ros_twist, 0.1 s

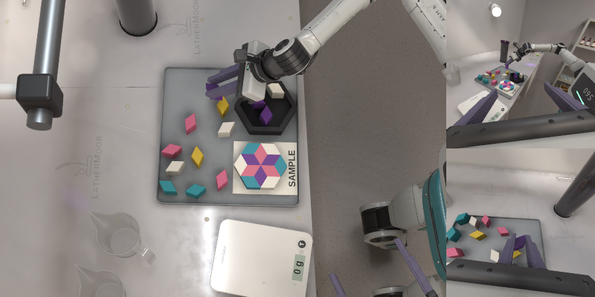R 605 -368 1011, 62 -13 -77, -21 -98 0, 25. L 345 96 1184, 23 -91 -36, -88 -35 33, 128. Camera 635 259 2414, -3 -32 -95, -100 8 0

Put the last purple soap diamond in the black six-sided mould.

right_twist: {linear: {x: -0.096, y: 0.006, z: -0.001}, angular: {x: 0.00, y: -0.04, z: 0.70}}
right_gripper: {position: 0.020}
left_twist: {linear: {x: 0.000, y: 0.000, z: 0.000}, angular: {x: 0.00, y: 0.00, z: 0.00}}
left_gripper: {position: 0.128}
